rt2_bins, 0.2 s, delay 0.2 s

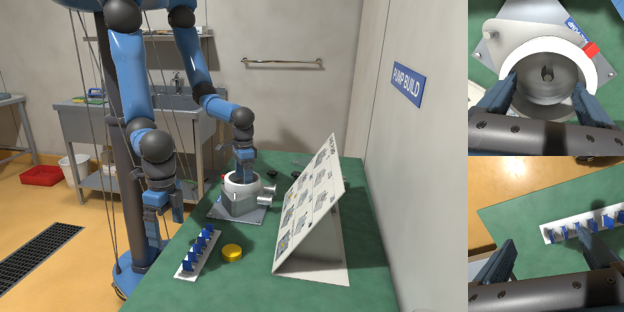R 354 -561 133, 1 0 -100, 10 99 0, 94. L 453 -175 99, 1 0 -100, -55 84 0, 85. Base. Camera 698 -1137 596, -26 89 -38, 96 27 -2

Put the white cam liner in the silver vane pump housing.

0 128 128 128 128 128 128 0 128 128 119 128 128 128 11 128 128 128
